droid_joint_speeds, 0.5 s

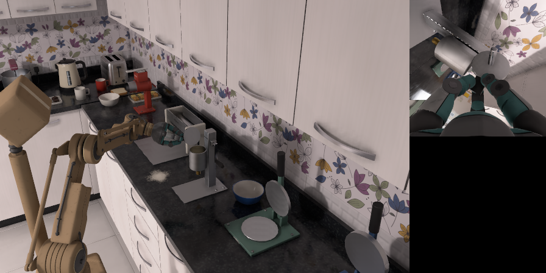R joints -51 44 109 -74 86 88, 627 399 261, 78 -56 -28, 24 -15 96, 13, tips 0 -16 120, 15 9 122, -16 9 123. Torso joints 94. Camera -10 -1034 1098, 42 78 -47, 88 -48 -1

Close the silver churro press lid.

[0.01, -0.05, -0.03, 0.08, -0.04, 0.10, 1.00, 0.000, 0.007, -0.003, -0.013, -0.007, -0.002, 0.013, -0.008, -0.006, 0.000]
